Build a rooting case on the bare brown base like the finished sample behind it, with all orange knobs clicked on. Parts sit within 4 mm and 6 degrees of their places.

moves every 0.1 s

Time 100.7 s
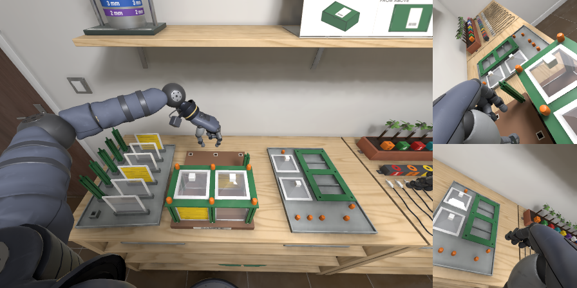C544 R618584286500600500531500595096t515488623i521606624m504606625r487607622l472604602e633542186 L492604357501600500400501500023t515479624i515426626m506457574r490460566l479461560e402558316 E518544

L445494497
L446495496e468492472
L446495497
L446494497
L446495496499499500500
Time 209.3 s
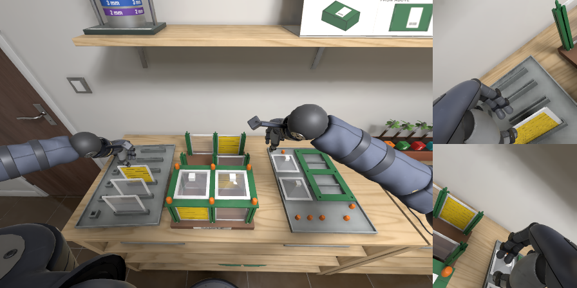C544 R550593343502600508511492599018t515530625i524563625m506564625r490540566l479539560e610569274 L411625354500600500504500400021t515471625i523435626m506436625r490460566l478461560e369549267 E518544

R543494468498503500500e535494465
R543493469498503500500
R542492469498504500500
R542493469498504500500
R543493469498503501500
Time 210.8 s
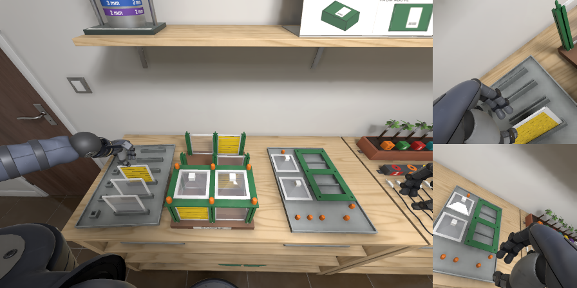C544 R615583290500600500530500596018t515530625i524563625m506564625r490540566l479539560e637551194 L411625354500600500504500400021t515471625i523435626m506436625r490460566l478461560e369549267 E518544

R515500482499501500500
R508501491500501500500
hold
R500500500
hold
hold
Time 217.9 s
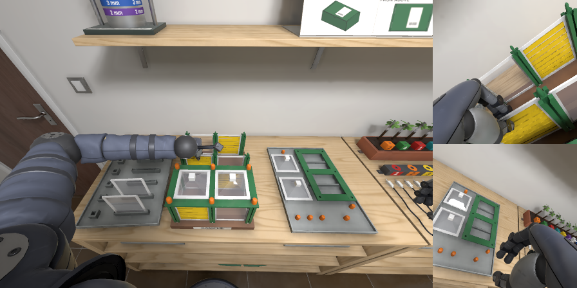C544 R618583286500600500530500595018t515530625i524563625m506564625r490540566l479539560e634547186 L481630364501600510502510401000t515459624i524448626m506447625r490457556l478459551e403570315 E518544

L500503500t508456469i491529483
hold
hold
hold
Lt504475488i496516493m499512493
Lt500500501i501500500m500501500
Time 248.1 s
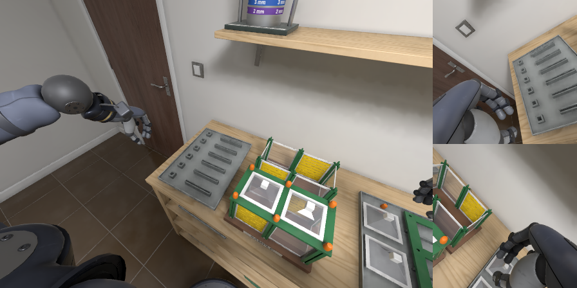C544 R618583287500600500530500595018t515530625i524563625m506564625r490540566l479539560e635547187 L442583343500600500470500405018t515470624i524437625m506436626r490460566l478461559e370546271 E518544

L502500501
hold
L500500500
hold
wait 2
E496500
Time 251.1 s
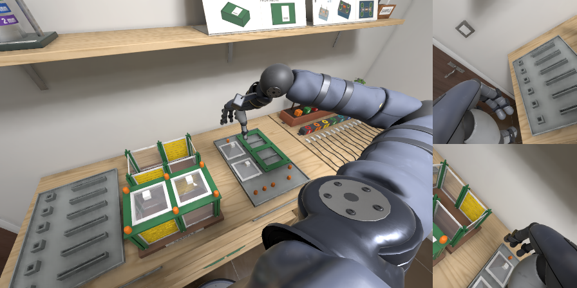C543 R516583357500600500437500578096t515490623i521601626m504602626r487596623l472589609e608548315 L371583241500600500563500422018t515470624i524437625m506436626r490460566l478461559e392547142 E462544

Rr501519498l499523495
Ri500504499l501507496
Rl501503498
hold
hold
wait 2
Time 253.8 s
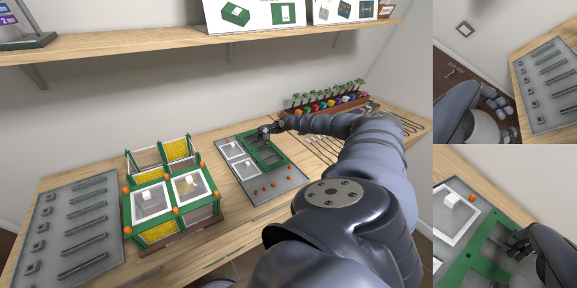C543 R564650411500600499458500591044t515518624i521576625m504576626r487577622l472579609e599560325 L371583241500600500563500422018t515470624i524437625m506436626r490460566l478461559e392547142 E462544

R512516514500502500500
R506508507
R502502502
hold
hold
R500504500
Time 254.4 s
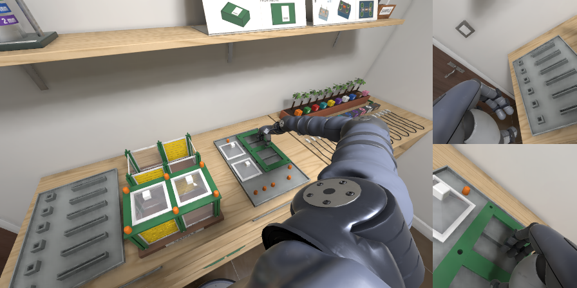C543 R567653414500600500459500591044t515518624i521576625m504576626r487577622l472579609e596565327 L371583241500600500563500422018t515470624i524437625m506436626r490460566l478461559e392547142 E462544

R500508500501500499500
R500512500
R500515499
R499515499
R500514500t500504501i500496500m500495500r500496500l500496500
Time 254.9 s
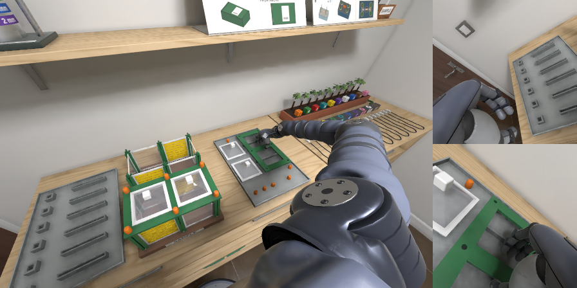C543 R567659414501600500459500591044t515518624i521576625m504576626r487577622l472579609e594568328 L371583241500600500563500422018t515470624i524437625m506436626r490460566l478461559e392547142 E462544

R500511500t500512501i500488500m500488500r500488500l500488500
R501507500m500488500r500488500
R500503500t500504499i500498499m500498499r500493500l500494500
Rt501509497i500497499m500498499r500496500l500496500
Rt502517495i500494498m500497498r500497499
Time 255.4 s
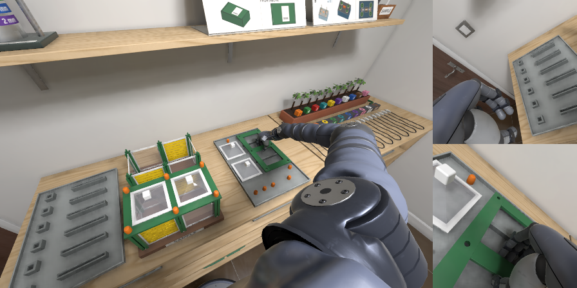C543 R567663414501600500459500591028t515525624i521568625m504568625r487567622l472568609e593571328 L371583241500600500563500422018t515470624i524437625m506436626r490460566l478461559e392547142 E462544

R500501500t502520494i500491498m500495498r500496499
Rm500495498r501495498
Ri500490498m500494499l500499500
Rt501518495
Rr500497499
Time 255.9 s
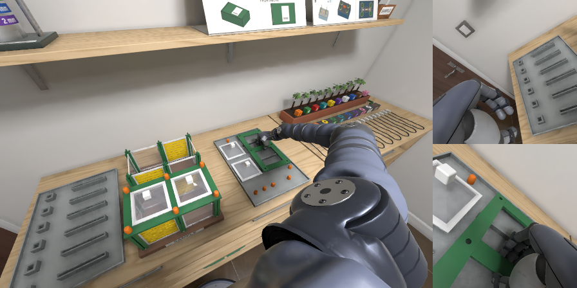C543 R567663414501600501459500591025t516527624i521567625m504567625r488566621l472565609e593571328 L371583241500600500563500422018t515470624i524437625m506436626r490460566l478461559e392547142 E462544

R500500500t500518495m500495498
R500496500
R499490500e503490500
R496481499500499500500e505485501
R491474497500496500500
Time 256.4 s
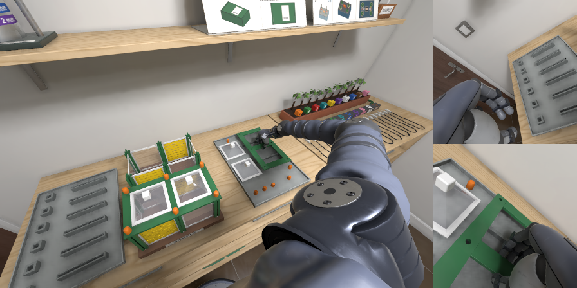C543 R565658413501600500457500590025t516527624i521567625m504567625r487566621l472565609e594567328 L371583241500600500563500422018t515470624i524437625m506436626r490460566l478461559e392547142 E462544

R483469493500492500500
R475465490500489500500
R468464488500487500500
R464464487500485500500
R463464487500485500500
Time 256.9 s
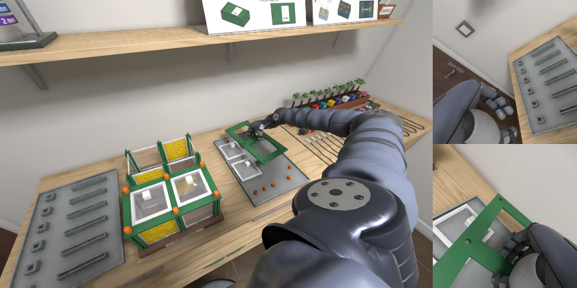C543 R550639408501600501438500578025t516527624i521567625m504567625r487566621l472565609e599559325 L371583241500600500563500422018t515470624i524437625m506436626r490460566l478461559e392547142 E462544

R464464487499485500500
R463464487499484501500
R462465486500484501500t499518495i499490497
R461469486500485500500
R459474486499485500500
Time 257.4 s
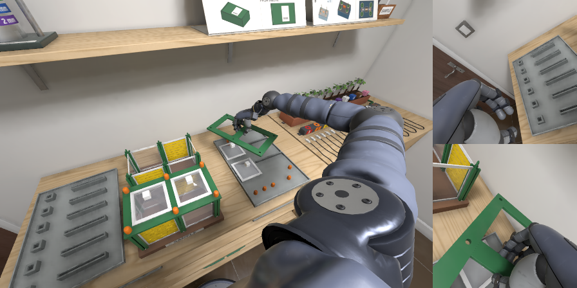C543 R531623401501600501419500559025t516527624i521567625m504567625r487566621l472565609e598557326 L371583241500600500563500422018t515470624i524437625m506436626r490460566l478461559e391547142 E462544

R456481485499484500500
R453487484500484500500
R452492484500485500500e480505515
R450494484500485501500e476505517
R450494484500484501500e472510517
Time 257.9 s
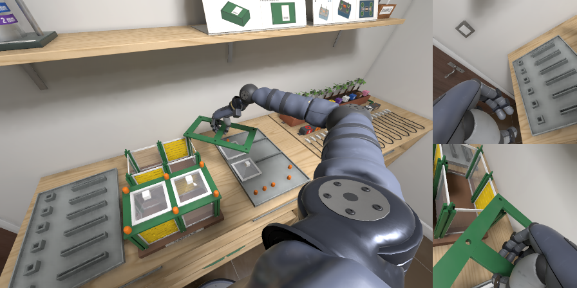C543 R503616392500600501405500530025t515527624i521567625m504567625r487566621l472565609e588560334 L371583241500600500563500422018t515470624i524437625m506436626r490460566l478461559e392547142 E462544

R450495483500485500500e469511517
R451495483500485500500e468508516
R451494484500485500500e464507516
R450493484500485500500e461506515
R450494483500484500500e459505513
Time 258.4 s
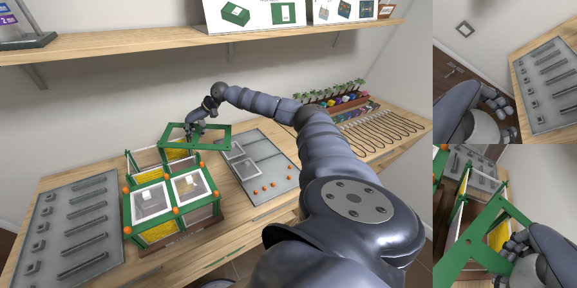C543 R479613383501600500400501504025t515527624i521567625m504567625r487566621l472565609e569565343 L371583241500600500563500422018t515470624i524437625m506436626r490460566l478461559e392547142 E462544

R451494483500484500500e457504511
R451495483500485501500t498518495r500498500e455504509
R452498483500485501500e453503507
R455501482500485500500
R460506482500486500500
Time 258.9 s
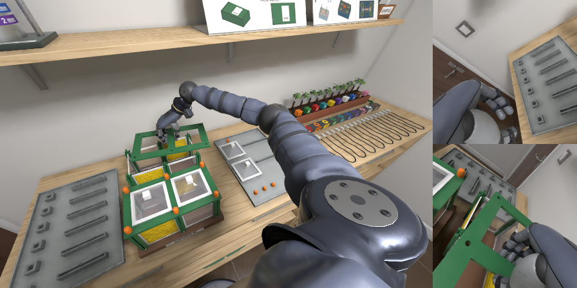C543 R452612374500600500403500475025t514527624i521567625m504567625r487567622l472565609e544567347 L371583241500600500563500422018t515470624i524437625m506436626r490460566l478461559e392547142 E462544

R467512482500487500500t501518495m501494498r501496499
R477514485501490500500
R486513488501493500500
R494507494
R499501498500499501500
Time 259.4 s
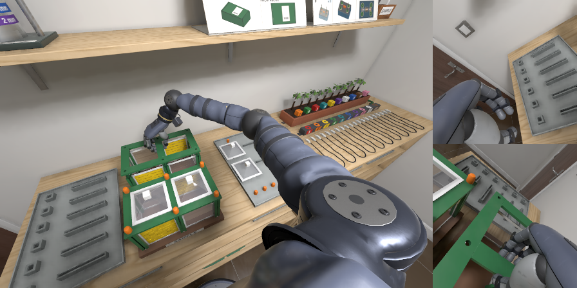C543 R441619367501600501409501459025t514527624i521566625m504567625r488566622l472565609e532571345 L371583241500600500563500422018t515470624i524437625m506436626r490460566l478461559e392547142 E462544

hold
R501499500
hold
R501499499
R502498498501499501500
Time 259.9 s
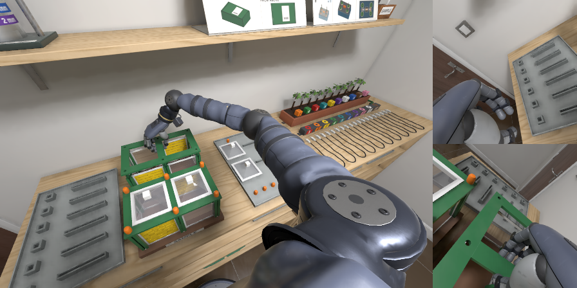C543 R441619367500600501409500459025t514527624i521566625m504567625r488566622l472565609e532571345 L371583241500600500563500422018t515470624i524437625m506436626r490460566l478461559e392547142 E462544

R502497498501499502500
R502498498501499502500
hold
R501501500
R500503500
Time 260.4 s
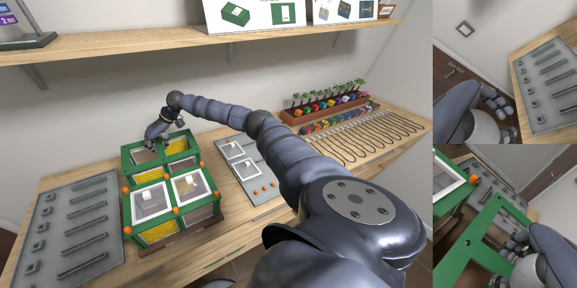C543 R442619367498600502409499458025t514527624i521566625m504567625r488566622l472565609e534572345 L371583241500600500563500422018t515470624i524437625m506436626r490460566l478461559e392547142 E462544

R500505500
R500505500
R500505500
R500504500
R500502499
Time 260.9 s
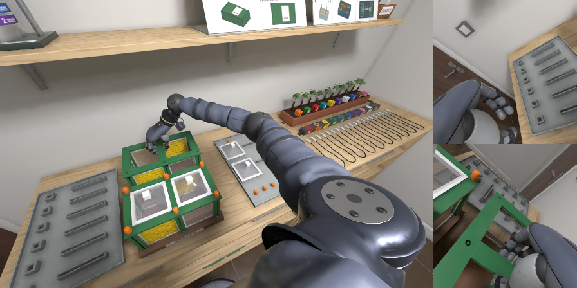C543 R441622367498600502409499458025t514527624i521566625m504567625r488566622l472565609e534573345 L371583241500600500563500422018t515470624i524437625m506436626r490460566l478461559e392547142 E462544

hold
Rt502518495
R501500500
hold
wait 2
R500500500
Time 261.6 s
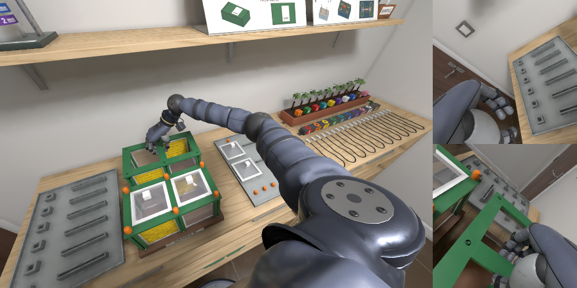C543 R441622367498600502409499458025t515527624i521566625m505567625r488566622l472565609e534573345 L371583241500600500563500422018t515470624i524437625m506436626r490460566l478461559e392547142 E462544

R500502500
R500504499
R500504499
R500504499
R500503500
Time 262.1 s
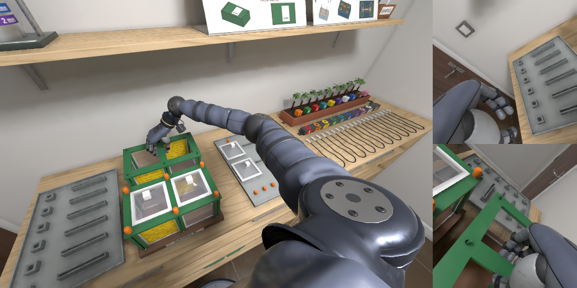C543 R441624366498600502409499458025t515527624i521566625m505567625r488566622l472565609e534575345 L371583241500600500563500422018t515470624i524437625m506436626r490460566l478461559e392547142 E462544

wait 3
R500501500t500509498i500495499m500497499r500498500
Rt500501500i500500501m500499500r500499500
Rt500498500i500502500m500502500r500502500l500502500
Rt500497500i500503500m500503500r500503500l500503500
Rt500497500i500504500m500504500r500504500l500505500
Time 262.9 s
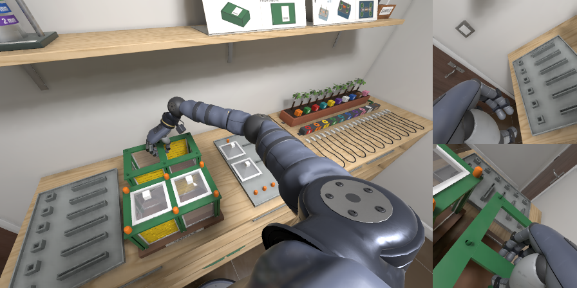C543 R441625367498600502409499458029t515524624i521568625m504568625r488568622l472566609e534575345 L371583241500600500563500422018t515470624i524437625m506436626r490460566l478461559e392547142 E462544

Rt500494500i500507500m500507500r500509500l500511500
Ri500505500l500511500
Rr500505499
Ri500501500l501503500
hold
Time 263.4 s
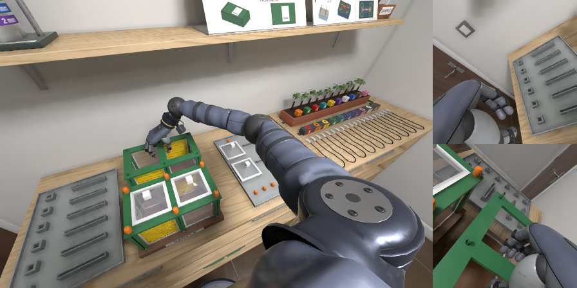C543 R441625367498600502409499458042t515518624i521575625m504575625r488576621l472578609e534575345 L371583241500600500563500422018t515470624i524437625m506436626r490460566l478461559e392547142 E462544

R501496500
R501491500e503493502
R500484500e503491502
R500479500e503489502
R500478500
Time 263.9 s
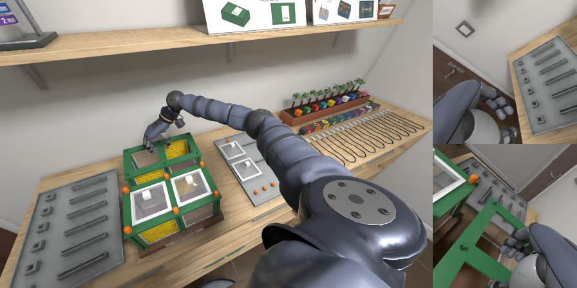C543 R441617367497600502409499458042t515518624i521575625m504575625r488576621l473578610e534571346 L371583241500600500563500422018t515470624i524437625m506436626r490460566l478461559e392547142 E462544

R500482500500500500500
R500487500
hold
hold
hold
Rt500499500i500502500m500499500
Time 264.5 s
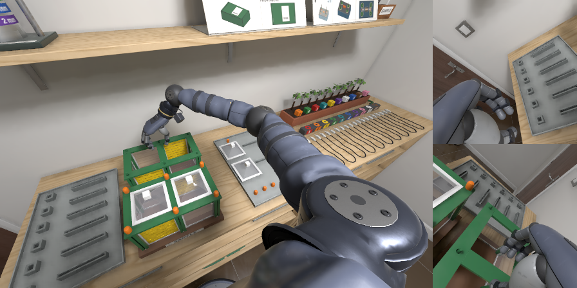C543 R441613367497600502409499458042t515518624i521575625m504575625r488576621l473578610e535569346 L371583241500600500563500422018t515470624i524437625m506436626r490460566l478461559e392547142 E462544

Rt500493501i499510501m500491497r500494498l500498500
Rt500482501i497520501m500477480r501478487l502484496
Rt500475499i495526499m501471461r502467467l506466481
Rt500477498i495521497m502479455r502471453l507463460
Ri497511497m501492471r501487461l503478457
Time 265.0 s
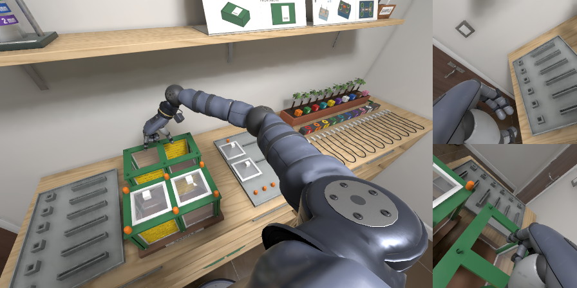C543 R441613367497600502409499458068t515491624i516604624m506544582r490540581l478539581e535569346 L371583241500600500563500422018t515470624i524437625m506436626r490460566l478461559e392547142 E462544

Rr501497478l500495471
Rm500500496l500501490
Rr500500498l501500498
Rr500500498l501500497
Rl501500498
hold
Rl500500499
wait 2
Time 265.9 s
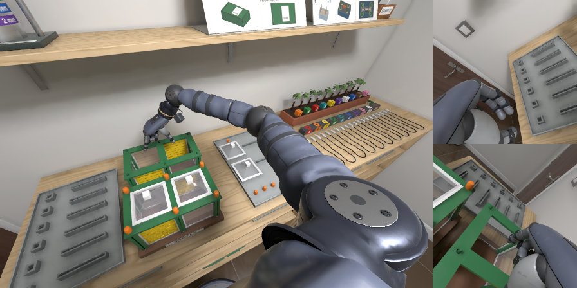C543 R441613367497600502409499458070t515488623i515602625m506544575r490540566l479539560e535569346 L371583241500600500563500422018t515470624i524437625m506436626r490460566l478461559e392547142 E462544

R507500500500503500500t501507501i500497500
R516500500500507500500t501516501i500488500
R527501501500511500500t500515501i500489500
R535501502500514500500t500512500
R540501502499516500500t500512500i500491499
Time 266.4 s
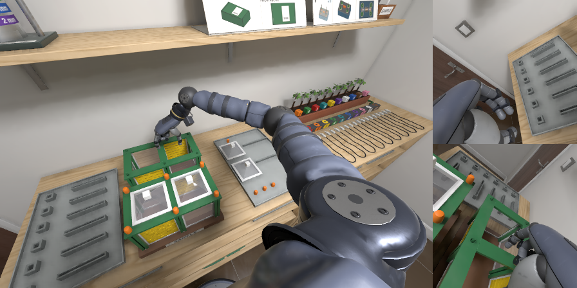C543 R452613367498600503404499472048t515504624i515590625m506544575r490540566l479539560e549569346 L371583241500600500563500422018t515470624i524437625m506436626r490460566l478461559e392547142 E462544

R542501502499517500500t500514500i500488500
R543501502499518500500t500513500i500487500
R543501501499518500500t500510500i500488500
R542502502500518500500t500502500i500496500e545487486
R542503502500518499500t500499500i500498500
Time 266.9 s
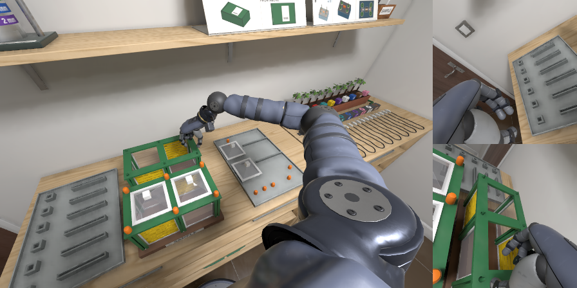C543 R477614368499600503400499509024t515520625i515574625m506544574r490540566l479539560e574565341 L371583241500600500563500422018t515470624i524437625m506436626r490460566l478461559e392547142 E462544

R542504502499518499500t500499500
R542508503499518500500t500507499i500492499m500500499r500500499l500500499
R541511504499518500500t500503500i500497500m500499500r500501500l500501500
R540514504499517500500t500506499i500495499
R539516504500517500500t501512498i501489498m500500497r500501498l500501498
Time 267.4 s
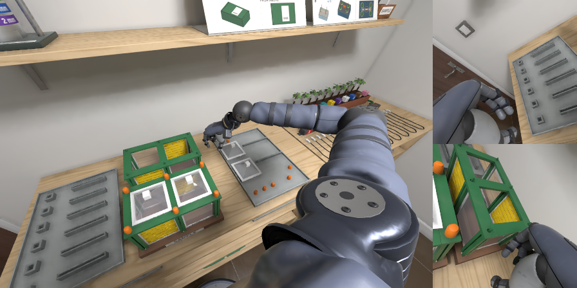C543 R500620370500600502409499542017t515524624i516570625m506543574r490541566l478540559e593559330 L371583241500600500563500422018t515470624i524437625m506436626r490460566l478461559e392547142 E462544

R538518504500518500500t500499500i500501500m500501500r500499500l501500500
R537520504499518500500i499504501r500499501
R536522505499518500500m500500502l500500501
R536524506500518499500l500500501
R535525506500518499500
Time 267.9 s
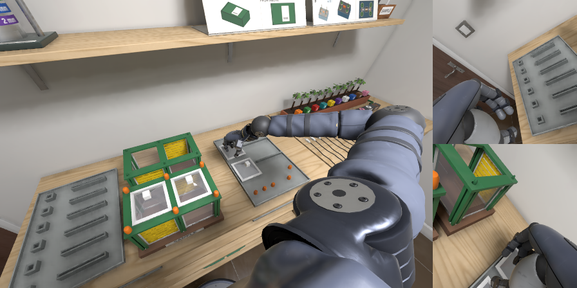C543 R520632373500600501429500570020t515522624i515571625m506544574r490540566l479540560e603554322 L371583241500600500563500422018t515470624i524437625m506436626r490460566l478461559e392547142 E462544

R534525506499518500500
R534525506499518501500
R532524505500517500500
R529521504500516500500
R522516504500512500500
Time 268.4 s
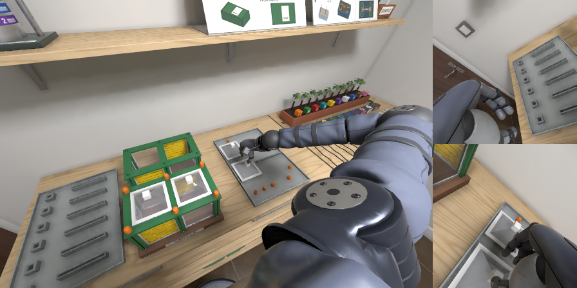C543 R537644376500600500454500589020t515522624i515571625m506543574r490540567l479539560e606552318 L371583241500600500563500422018t515470624i524437625m506436626r490460566l478461559e392547142 E462544

R516511503500508500500
R508506501500505500500
hold
hold
hold
R500503501
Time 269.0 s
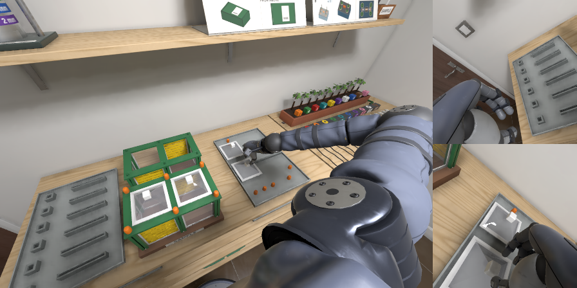C543 R540647376500600500459500591020t515522624i515571625m506543574r490540567l479539560e606552318 L371583241500600500563500422018t515470624i524437625m506436626r490460566l478461559e392547142 E462544

R500507501
R500511501
R500513501
R499513501
R500512501t500504500i500496500
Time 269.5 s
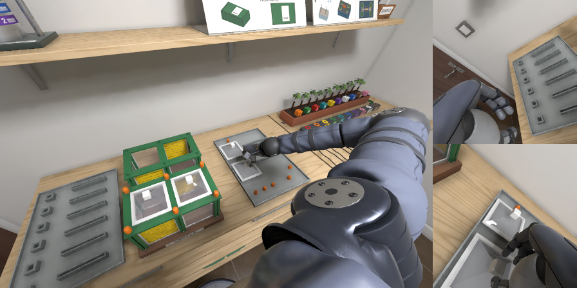C543 R540652377500600500459500591020t515522624i515571625m506543574r490540567l479539560e604555320 L371583241500600500563500422018t515470624i524437625m506436626r490460566l478461559e392547142 E462544

R500509500t500512500i501488500
R500506500t500508499i501492499r500501499l500500499
Rt500501500i500498500l500499500
Rt500504499i500494499
Rt501517495i502481494m500500498r500500498l500500498
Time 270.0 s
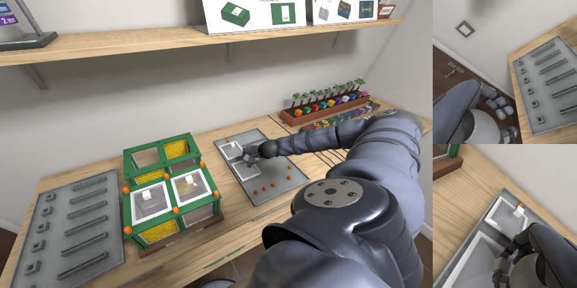C543 R540655377500600500459500591010t515529624i516564625m506543574r490541566l479539560e603556321 L371583241500600500563500422018t515470624i524437625m506436626r490460566l478461559e392547142 E462544

Rt503530489i505470487m500500497r500500497l501500497
Rt504533486i506468484m500500497
Rt504534485i506468484m500500497r500500497l501501497
Ri506468484m500500497r500500497
Rm500500497l501501498
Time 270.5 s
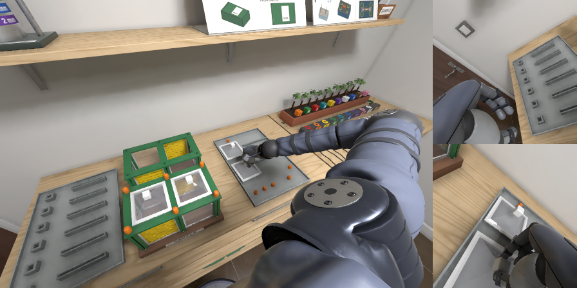C543 R540655377500600500459500591006t515531624i516561625m506544570r490540561l479540555e603556321 L371583241500600500563500422018t515470624i524437625m506436626r490460566l478461559e392547142 E462544

Rm500500497r500500497l500500498
R500496500
R500489500m500500497r500501497l500500498
R497480500
R492473501m500500497l500501498
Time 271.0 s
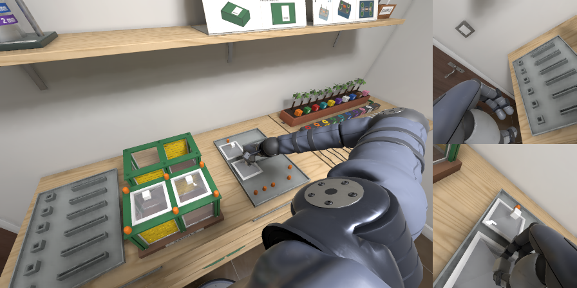C543 R540651377500600500459500591006t515531624i515561625m506544566r490541558l479540553e605554320 L371583241500600500563500422018t515470624i524437625m506436626r490460566l478461559e392547142 E462544

R485466502m500501498r499501498
R479461502
R474458503
R472457503
R470457503
